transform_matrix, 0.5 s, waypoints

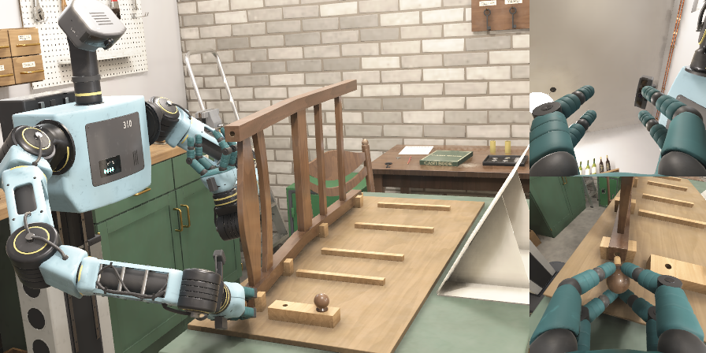R 494 -153 51, -16 85 -50, 97 24 10, 6, tips 19 -10 130, 19 12 130, -19 7 130, -19 -6 130. L 286 131 339, -23 0 97, -97 0 -23, 58, tips 19 37 131, 19 -37 131, -19 -37 131, -19 36 131. Base. Camera 1145 -1268 599, -44 87 -22, 90 44 -7
right matrix: -0.203 0.965 -0.164 0.494 0.470 0.243 0.849 -0.153 0.859 0.095 -0.503 0.051; gripper: 0.006; thumb: 0.019 -0.010 0.130; index: 0.019 0.012 0.130; middle: -0.019 0.007 0.130; ring: -0.019 -0.006 0.130
left matrix: -0.001 -0.973 -0.232 0.286 1.000 -0.001 0.000 0.131 0.000 -0.232 0.973 0.339; gripper: 0.058; thumb: 0.019 0.037 0.131; index: 0.019 -0.037 0.131; middle: -0.019 -0.037 0.131; ring: -0.019 0.036 0.131
base: 0.000 0.000 0.000

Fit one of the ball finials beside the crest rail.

right matrix: -0.064 0.991 -0.115 0.489 0.472 0.131 0.872 -0.154 0.879 0.002 -0.476 0.041; gripper: 0.000; thumb: 0.018 -0.005 0.128; index: 0.019 0.003 0.127; middle: -0.019 0.001 0.127; ring: -0.019 0.002 0.126
left thumb: 0.019 0.038 0.130; ring: -0.019 0.037 0.131
